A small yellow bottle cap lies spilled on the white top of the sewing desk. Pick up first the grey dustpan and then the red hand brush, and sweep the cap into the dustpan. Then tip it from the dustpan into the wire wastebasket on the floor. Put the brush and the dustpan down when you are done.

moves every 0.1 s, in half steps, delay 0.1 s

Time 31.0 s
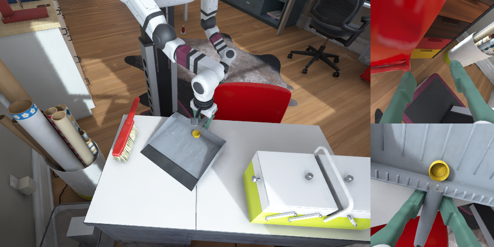C549 R524647372506599508421500562021e487580417 L539668450451563440419442505056e538608530

R500498500
R498496495496498503500
R495492488493496505500
R490484479486494511500
R485478472477494515500
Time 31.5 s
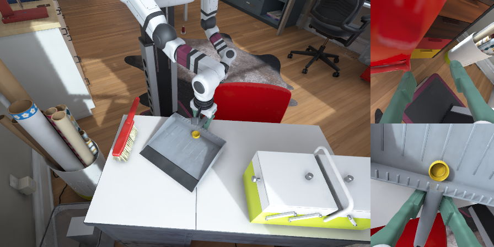C549 R523645370502600503420500559021e487579418 L539668450451563440419441505056e538608530

R480468463470492519500
R475462456466490523500
R473458451465490525500
R472456450466492523500
R471452452465492520500
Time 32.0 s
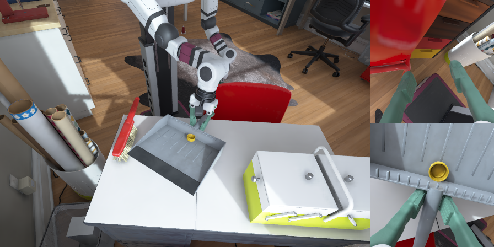C549 R516635357483595473415500552021e489580420 L539668450451563440419441505056e538608530

R470452453466494519500
R464452455469494518500
R459454457470494516500
R451456460472498515500
R441458461478500513500
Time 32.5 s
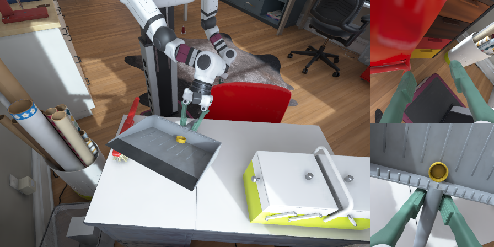C549 R505622345471580447412500547020e485585422 L539668450451563440419441505056e538608530

R429464467484500510500
R417472474487504507500
R404480481493506505500
R398488489498508504500
R397498495502508501500
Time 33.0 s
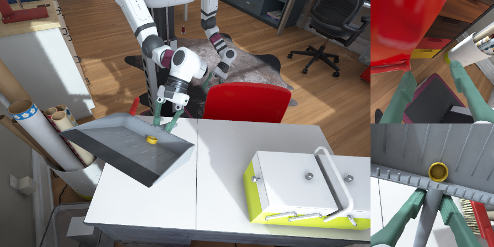C549 R481616338466574442413500550020e472593421 L539668450451563440419441505056e538608530

R398504498503508499500
R395508499505508498500
R394510500505508498500
R396512501503506499500
R398512502503504499500
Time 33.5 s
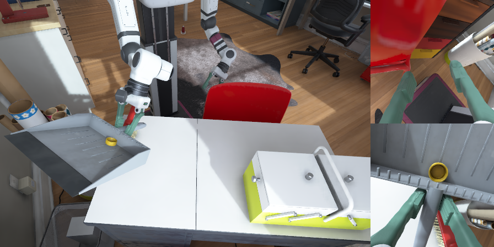C549 R452619338465578448417499555020e450598419 L539668450451563440419441505056e538608530

R397512504
R395512503499502502500
R397516504498500504500
R399520505497496505500
R403526505497488505500
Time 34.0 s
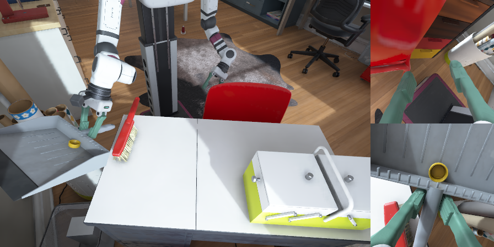C549 R426623339464578449417498555020e428598421 L539668450451563440419441505056e538608530

R410530506496484504500
R419532510492480503500
R428530513493476501500
R444522512493478501500
R458516512493482501500
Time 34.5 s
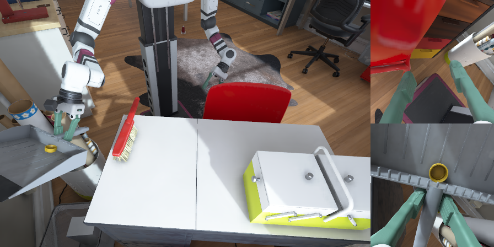C549 R401633342475575439407499537021e400592435 L539668450451563440419442505056e538608530

R472510511496488500500
R483504507496494500500
hold
R497498501497498501500
hold
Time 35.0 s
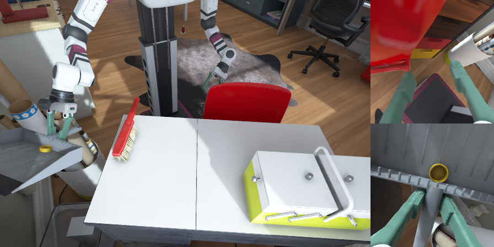C549 R397635343480574435405500530020e395589438 L539668450451563440419442505056e538608530

hold
R502498501
R502502501 L500504500
R502508501e500510500 L500510500e500510500
R502514501e498518499 L502516501e502520501
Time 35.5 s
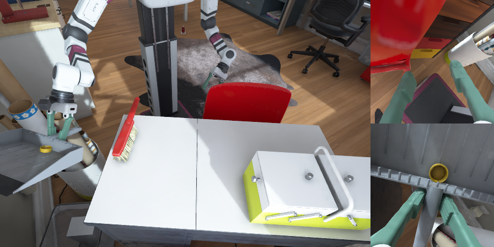C549 R397636343480574435405500530020e396590438 L539669450451563440419442505056e538609530

R500520500e496524500 L502522501e501526503
R499528502e497528501 L500530500e500532500
R499534502e499536502 L500536500e500536500
R500540500e502540501 L500542500e501540498
R502546501e504544500 L502548501e502540496
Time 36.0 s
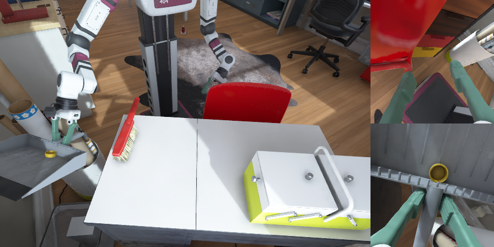C549 R397645343480574436405500530020e396600438 L539678450451563440419442505056e538618530

R502546501e504544500 L502548501e502540496
R502540501e502542501 L500544500e501540498
R500536500e498538499 L499540502e500540500
R499536502e497538501 L499538502e499540502
R499536502e497538501 L499538502e499540502
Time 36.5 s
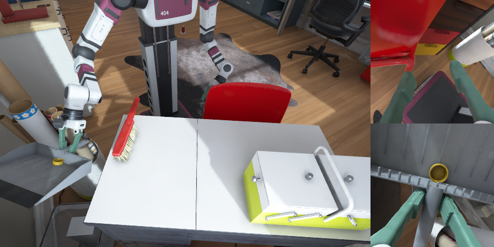C549 R397658343480574436405500530020e396612439 L539691450451563440419442505056e539630529

R502536501e500540500 L500540500e500540500
R502534501e498538499 L502538501e500540500
R502536501e500538500 L502538501e500540500
R500538500e500538500 L499538502e500540500
R500540500e500540500 L500540500e501540498
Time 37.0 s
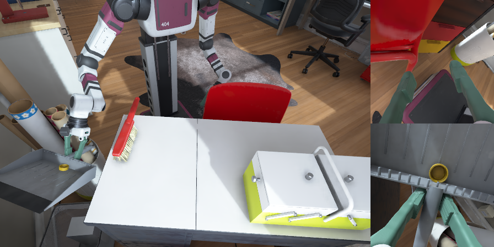C549 R397669343480574436405500530020e396623439 L539702450451563440419442505056e538641529

R499538502e500538500 L500540500e501540498
R501534503e497538501 L502538501e500538500
R502534501e498538499 L502538501e500538500
R500536500e498538499 L500538500e500540500
R500536500e498538499 L500538500e499540502
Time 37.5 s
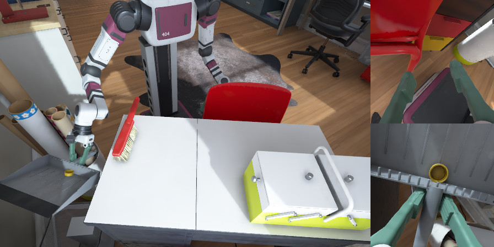C549 R397680343480574436405500530020e396634439 L539713450451563440419442505056e539652529

R500538500e500540500 L499540502e500540500
R502538501e500538500 L499540502e500540500
R501536503e497538501 L500538500e500540500
R499536502e497538501 L502540501e500540500
R500536500e498538499 L502540501e500540500
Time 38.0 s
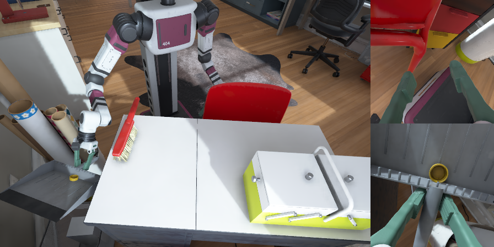C549 R397691343480574436405500530020e396645439 L539724450451563440419441505056e539663529

R502538501e500540500 L500540500e500540500
R502536501e498538499 L500538500e500540500
R500536500e498538499 L500538500e500540500
R500536500e498538499 L502540501e500540500
R500536500e498538499 L500538500e500540500
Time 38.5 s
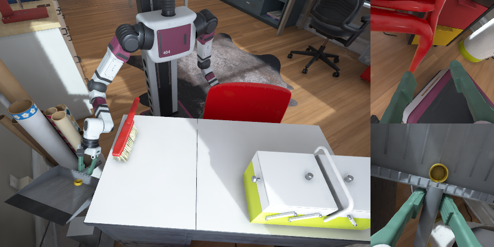C549 R397702343480574436405500530020e396656439 L539735450451563440419442505056e539674529

R500538500e500540500 L500540500e500540500
R502538501e500540500 L499542502e500540500
R502538501e500540500 L500540500e500540500
R499538502e499540502 L500540500e500540500
R499536502e497538501 L500538500e500540500
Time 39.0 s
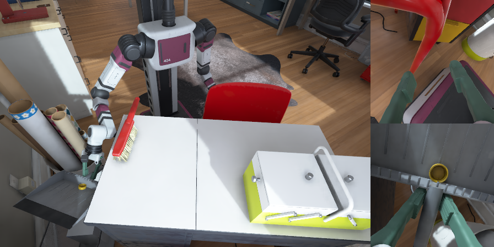C549 R397714343480574436405500530020e396667439 L539747450451563440419442505056e539686529

R500536500e498538499 L500538500e500540500
R500534500e498538499 L501538503e501540503
R502530501e496536500 L502532501e500540504
R502524501e494530499 L500524500e499536506
R500516500e496522500 L500518500e498524504
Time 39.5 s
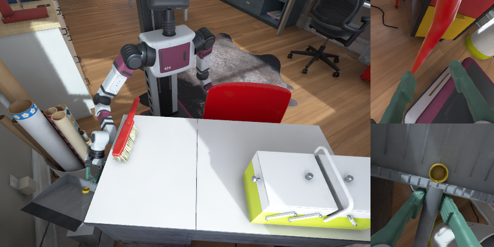C549 R397723343480574435405500530020e396678438 L539756450451563440419442505056e538696530

R499510502e498512499 L500512500e500512500
hold
hold
hold
hold
